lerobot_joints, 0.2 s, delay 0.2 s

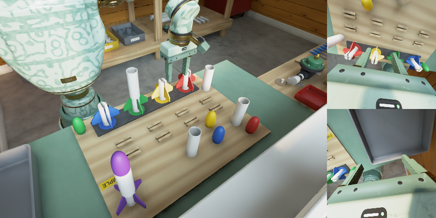R joints 115 51 -101 106 -114 108 -161, 478 -254 249, 0 0 -100, 0 -100 0, 110. L joints 132 69 -125 115 130 -99 81, 425 351 220, -1 -1 -100, 15 -99 1, 57. Torso joints 305. Base. Camera 909 68 620, -63 30 -71, 43 90 1
{"right_j1.pos": 114.8, "right_j2.pos": 51.5, "right_j3.pos": -101.4, "right_j4.pos": 106.0, "right_j5.pos": -114.3, "right_j6.pos": 107.7, "right_j7.pos": -161.1, "right_grip.pos": 100, "left_j1.pos": 131.6, "left_j2.pos": 68.8, "left_j3.pos": -124.8, "left_j4.pos": 115.3, "left_j5.pos": 129.8, "left_j6.pos": -98.5, "left_j7.pos": 81.2, "left_grip.pos": 52, "t1.pos": 304.9, "forward.pos": 0.0, "left.pos": 0.0, "turn_left.pos": 0.0}

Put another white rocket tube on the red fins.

{"right_j1.pos": 114.8, "right_j2.pos": 51.4, "right_j3.pos": -101.4, "right_j4.pos": 105.9, "right_j5.pos": -114.3, "right_j6.pos": 107.8, "right_j7.pos": -161.1, "right_grip.pos": 100, "left_j1.pos": 121.1, "left_j2.pos": 67.0, "left_j3.pos": -121.6, "left_j4.pos": 89.4, "left_j5.pos": 127.7, "left_j6.pos": -95.3, "left_j7.pos": 56.7, "left_grip.pos": 52, "t1.pos": 304.9, "forward.pos": 0.0, "left.pos": 0.0, "turn_left.pos": 0.0}
